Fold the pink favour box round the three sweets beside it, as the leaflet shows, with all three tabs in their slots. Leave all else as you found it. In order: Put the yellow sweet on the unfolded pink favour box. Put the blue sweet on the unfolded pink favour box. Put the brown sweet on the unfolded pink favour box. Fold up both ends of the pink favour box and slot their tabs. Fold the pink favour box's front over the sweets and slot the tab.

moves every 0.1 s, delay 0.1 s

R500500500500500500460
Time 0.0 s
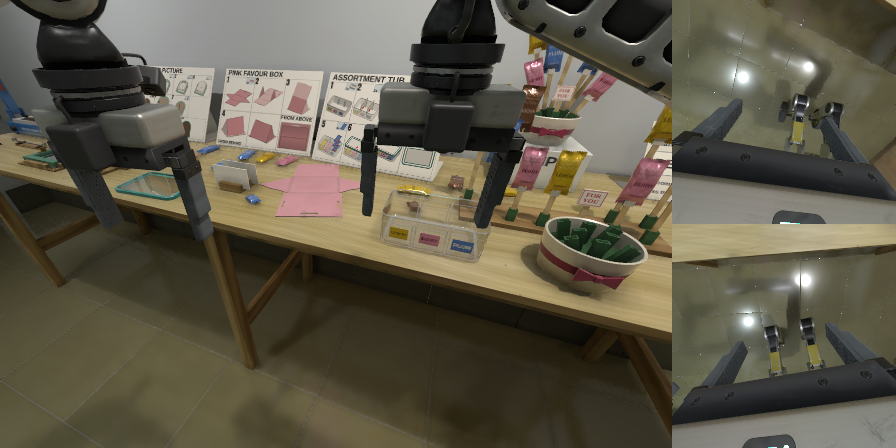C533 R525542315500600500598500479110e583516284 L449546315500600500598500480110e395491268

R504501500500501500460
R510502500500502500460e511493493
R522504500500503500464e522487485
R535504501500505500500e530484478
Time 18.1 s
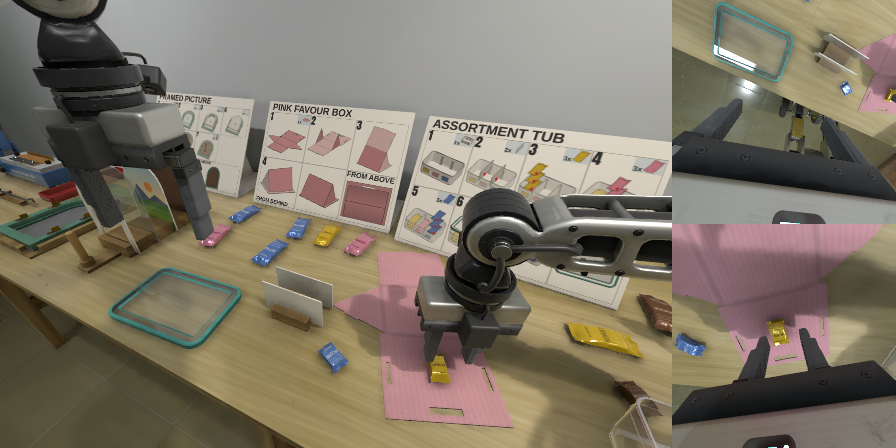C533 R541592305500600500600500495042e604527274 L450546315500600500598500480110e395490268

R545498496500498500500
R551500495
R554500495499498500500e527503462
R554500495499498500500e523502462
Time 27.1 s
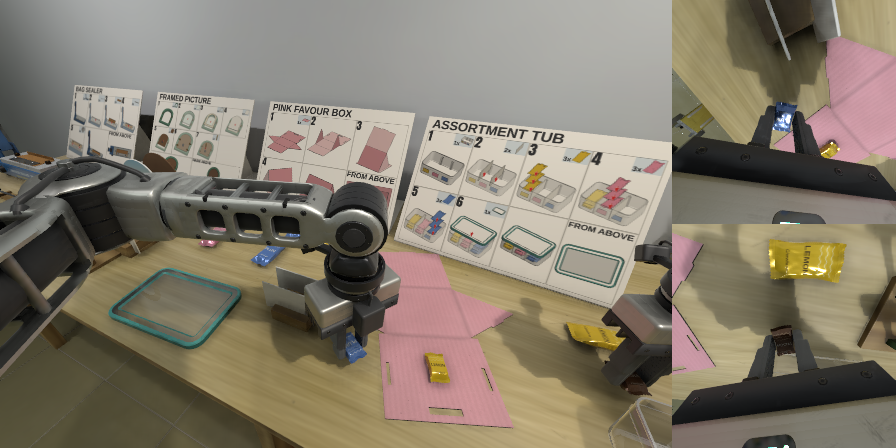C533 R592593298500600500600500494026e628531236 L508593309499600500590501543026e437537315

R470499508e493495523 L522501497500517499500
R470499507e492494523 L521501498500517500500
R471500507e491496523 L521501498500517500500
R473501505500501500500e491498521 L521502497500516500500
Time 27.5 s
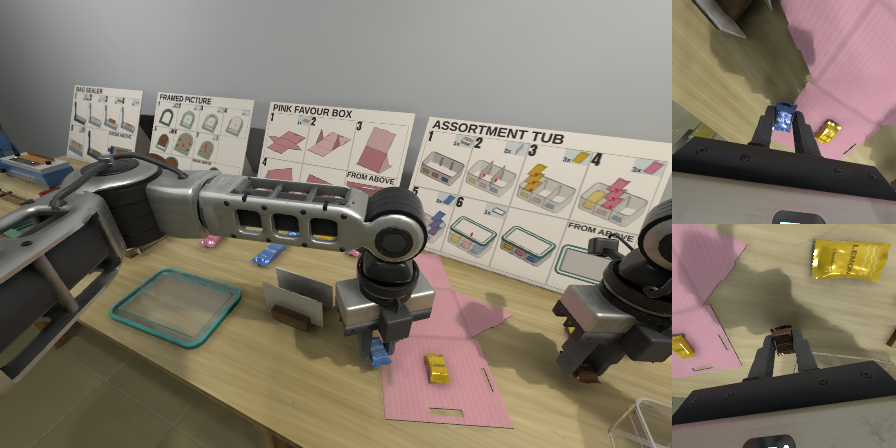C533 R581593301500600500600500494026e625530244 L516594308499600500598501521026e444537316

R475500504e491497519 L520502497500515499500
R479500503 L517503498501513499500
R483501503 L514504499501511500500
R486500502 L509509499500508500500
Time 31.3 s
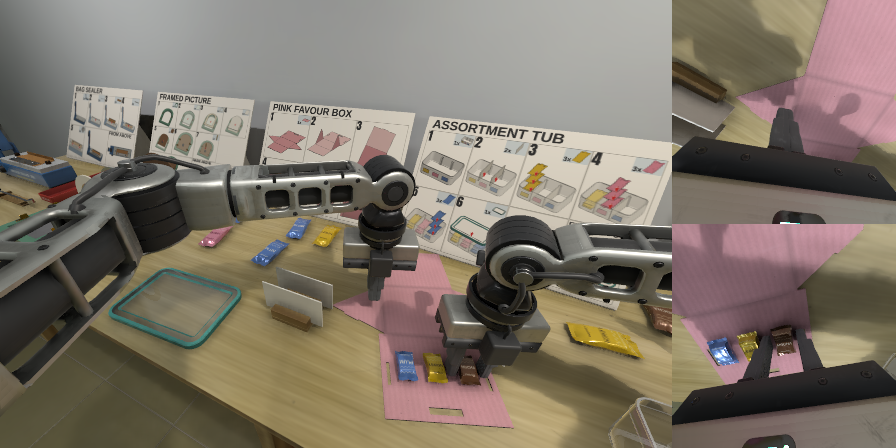C533 R548601305500600500600500493034e609531270 L518595334500600500600500493000e448539316

R500493500
R500486501
R502482505
R505481510500500500466
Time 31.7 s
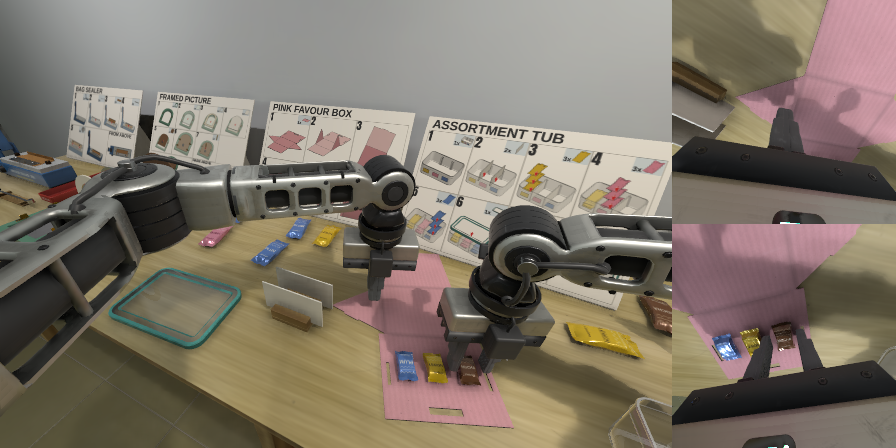C533 R548596306500600500600500493034e610529269 L518595334500600500600500493000e448539316

R510487520
R513494530
R517499538
R519502541
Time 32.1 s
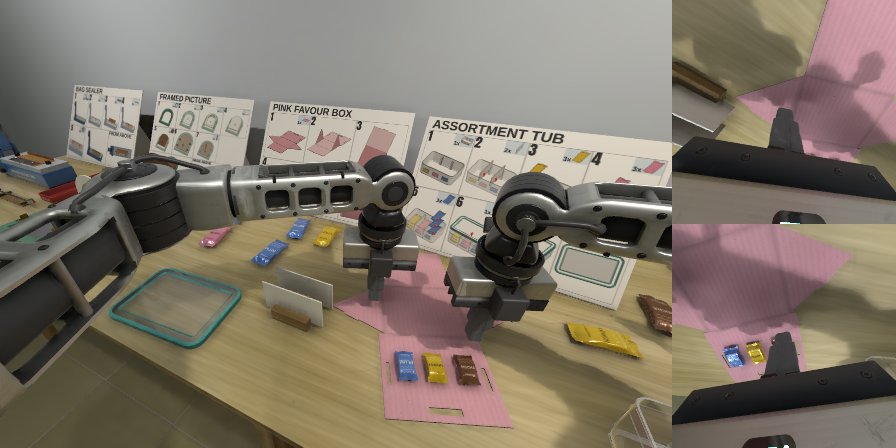C533 R553592315500600499600500493000e609528270 L518595334500600500600500493000e448539316

R517504537 L500503500
R513507529e491501508 L500507500
R509514519 L500512500e501503500
R505519511 L500513500
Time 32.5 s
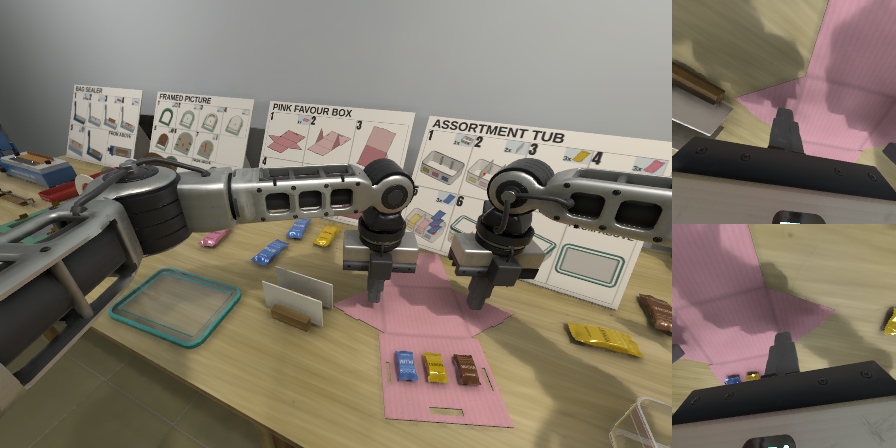C533 R560595330500600499600500493000e604530274 L518598334499600500600501494000e448540316

R502517505 L501510499
R501512502 L500507499
R500508500 L500505500
R500506500 L500505500
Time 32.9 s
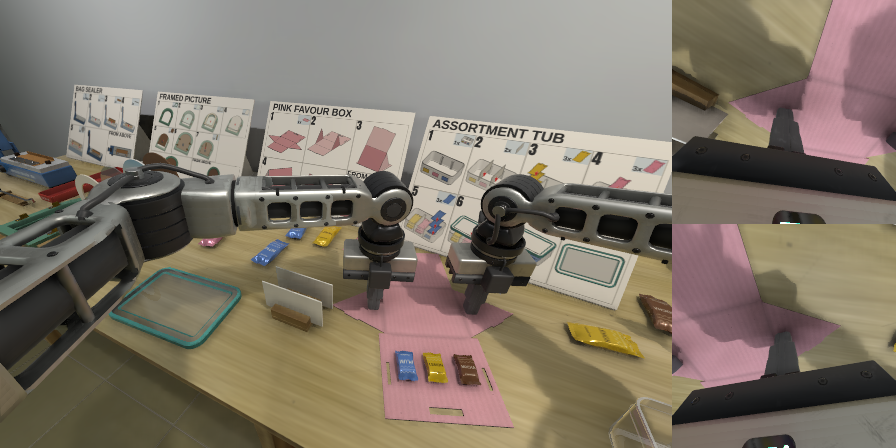C533 R560601332500600500600500494000e603533275 L518601334500600500600500493000e448541316

R500504500 L500504500
hold
hold
R499503499500501500500 L500503501499501500500
R498502498500503500500 L499502503499502500500
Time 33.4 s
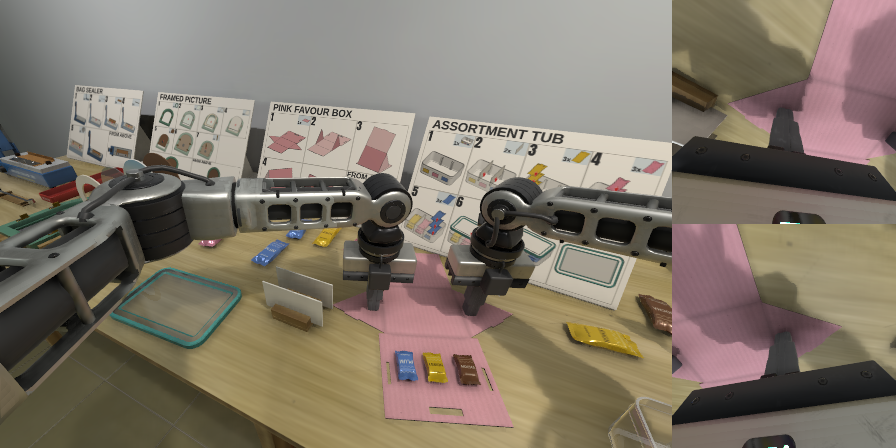C533 R560601332500600500600500493000e603533276 L518601335500600500600500493000e448541316

R496502497500505500500 L497502505500504500500
R494502497499506500500 L496502508500507500500
R493502496499508501500 L495502510500508500500
R492502495500509501500 L494502511500509500500
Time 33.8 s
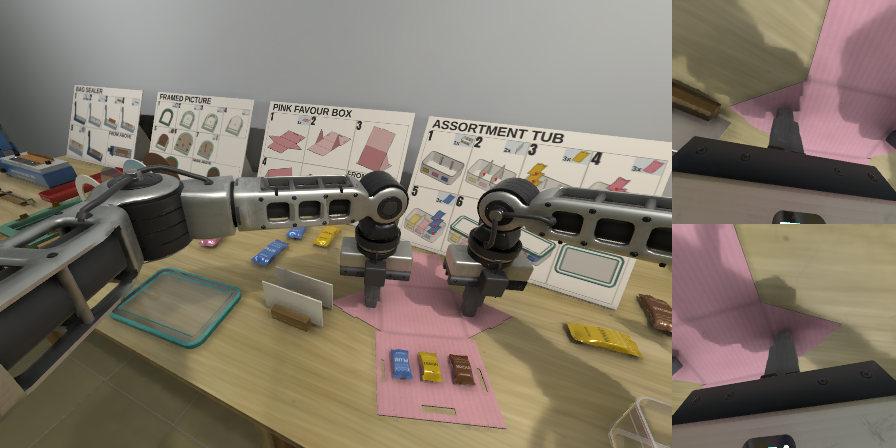C533 R559601331501600500599499486000e603533276 L517601337500600499599500486000e448541316

R492502495500509500500 L494502510500509500500
R492502496500509500500 L494502510500509500500
R492502496499508500500 L495502509501508500500
R493502497499506500500 L496502507501506500500
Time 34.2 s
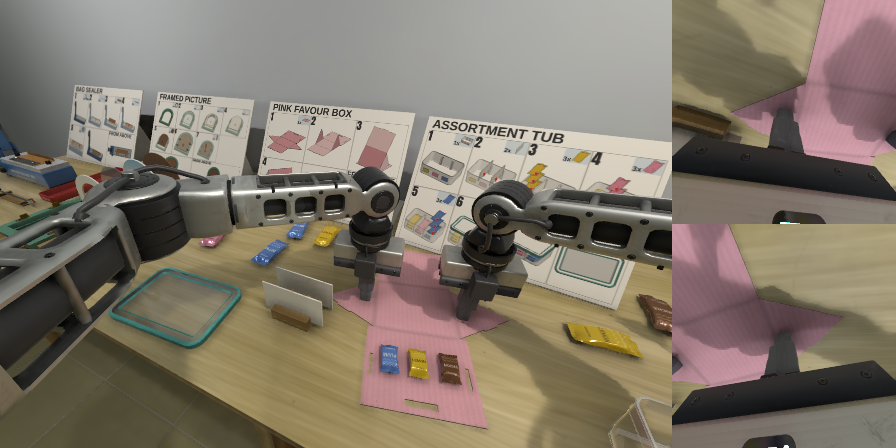C533 R556601329500600500596500473000e603533276 L515601340500600500596500472000e447542316

R495502498500504500500 L497502505500504500500
R497501498500503501500 L498501504
R498497499 L499497502500501501500
R500491500 L499491501
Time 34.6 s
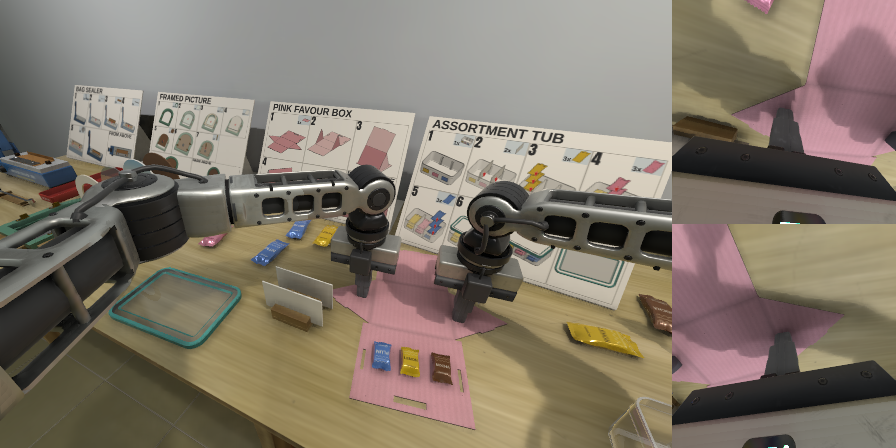C533 R554601328500600500594500467000e602533276 L514601342500600500595500468000e446542316

R504485499 L498485501
R509484497 L493484503
R517489495 L484489506
R524495492 L475495508e479495499
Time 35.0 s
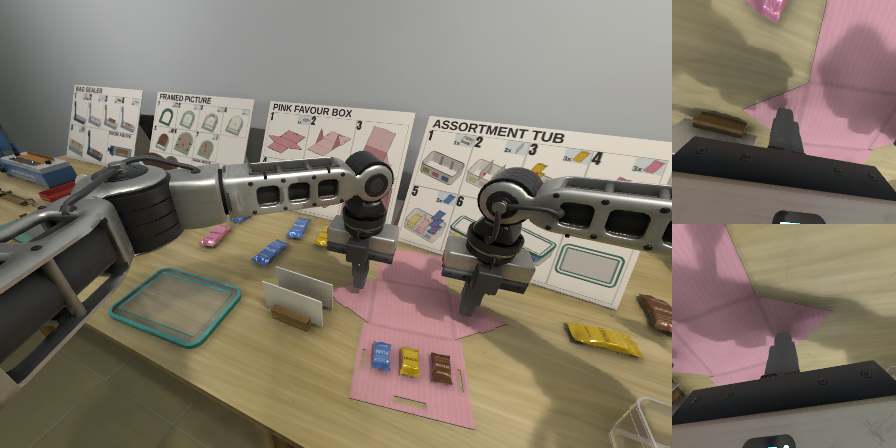C533 R558595327500600500594500467000e605530273 L510595344499600500594501467000e443539316

R530499489 L469498510e475495498
R533500488 L467499511e474496497
R530500490 L471500510
R523500492 L477500508
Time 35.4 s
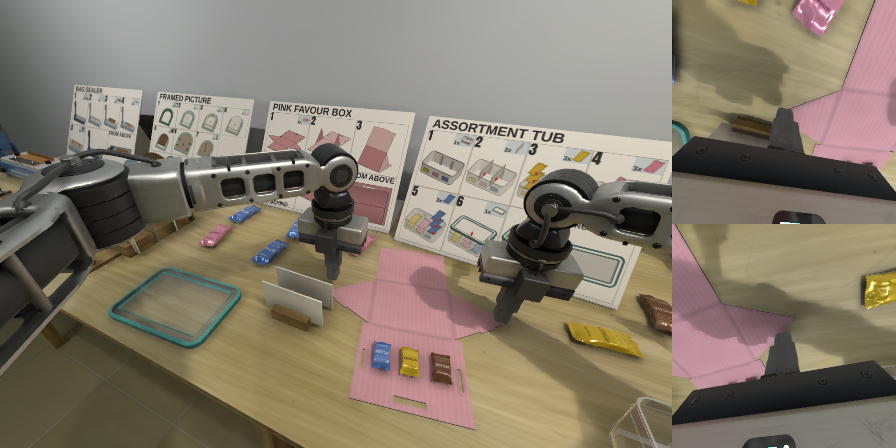C533 R570595322500600500594500467000e612530267 L498594348500600500594500467000e435537315

R516500495 L485500506
R510500497 L491501503
L495501502
R501500499
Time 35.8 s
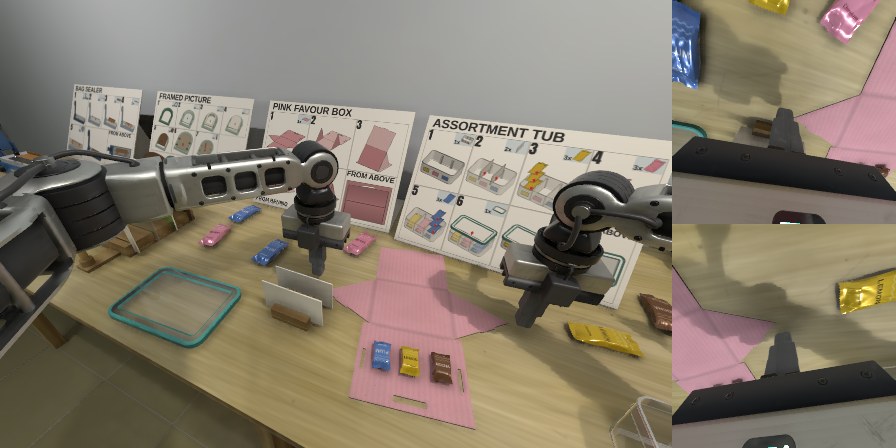C533 R576594320500600500594500467000e616530261 L492594350500600500594500467000e430537314

L500500500
hold
R501501502500499500500 L501500498500499500500
R505505507500495500500 L500504491500495499500
R508509512500491500500 L500509485500491499500
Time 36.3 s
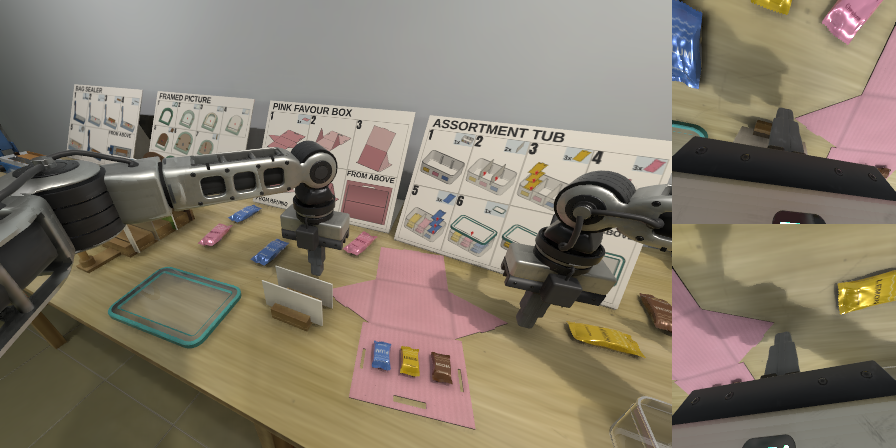C533 R576595321500600500595500468000e616531262 L492595349500600500595500469000e429538314

R506513510500492499500 L500514488500493500500
R502515504 L500516495
R500514500 L500513499500499500500
R500510500 L500509500
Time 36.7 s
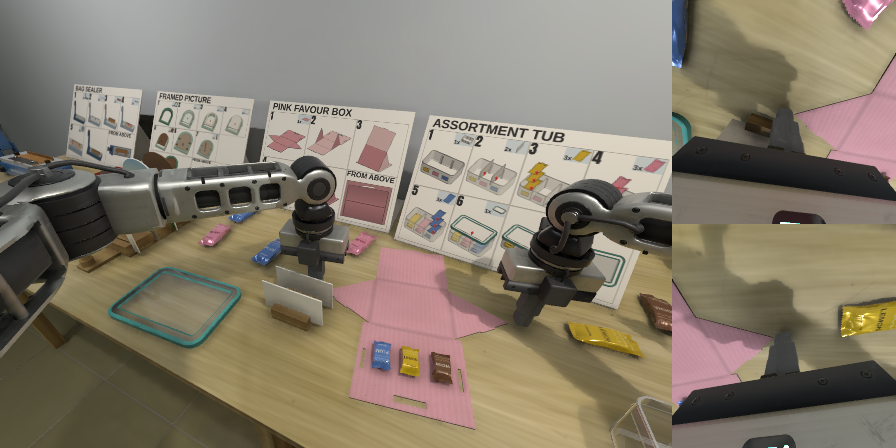C533 R578600324501600500597499477000e615533263 L492600345500600500597500476000e427540313

L500505500
hold
hold
R495503502 L505502499
R491502503 L509501498
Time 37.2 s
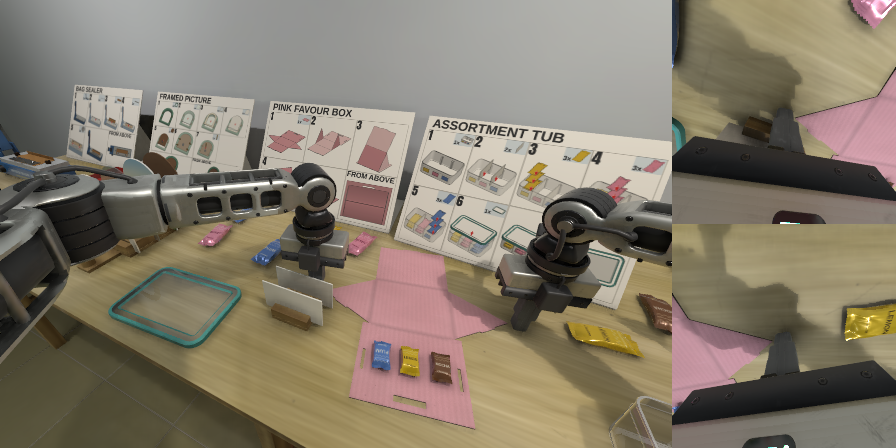C533 R578602324501600500597499477000e614533264 L492602345500600500597500477000e428541314

R491502503
R495501501 L502500500
R496499501e499496501 L502498500
R496496501 L502495500
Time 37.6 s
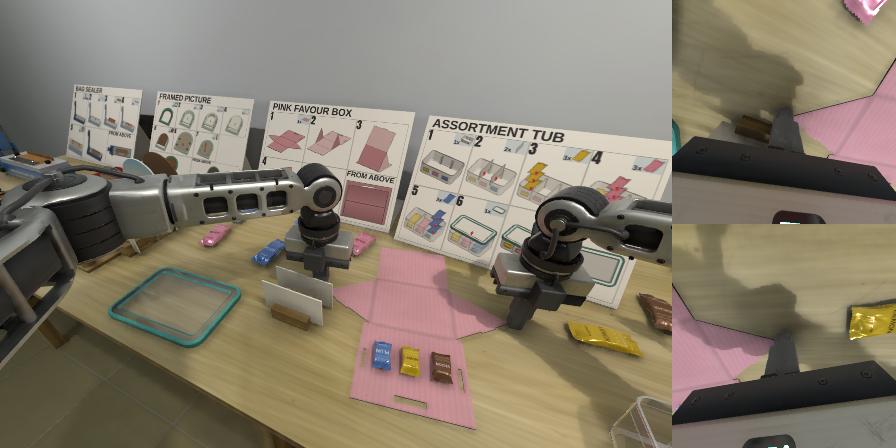C533 R577602325501600500597498477000e614533265 L494601345500600500597500477000e429541314

R496492501 L502491499
R496489500 L503488499
R495486500 L504487499
R494485501 L505486499
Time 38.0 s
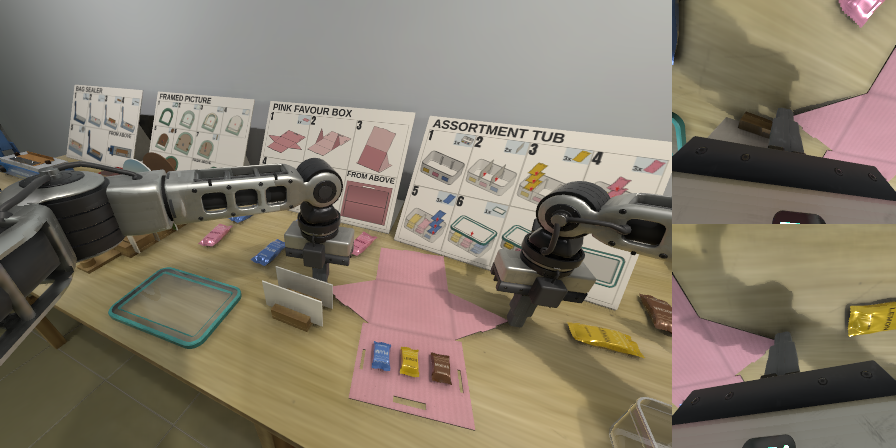C533 R576599325501600500597498477000e613532265 L494599344499600500597501477000e429540314

R492484502 L507483498
R491483502 L509482498
R490483502 L510483498
R490484502 L510485498
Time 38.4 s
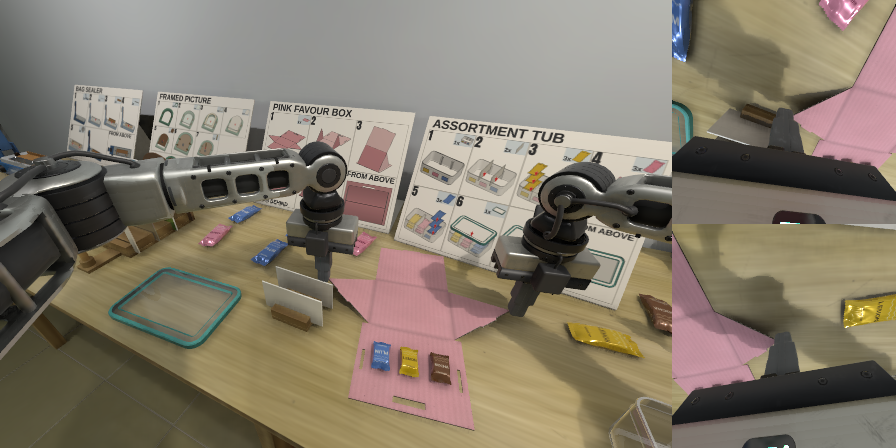C533 R574593325502600500597498477000e613529265 L496592344499600500597501477000e430537314

R494484501 L506484499
R498485500500500502540 L501485500500500499540e498490499
R494497501501500504540 L505497499499500496540
R489511503502500506540 L512511497498500494540
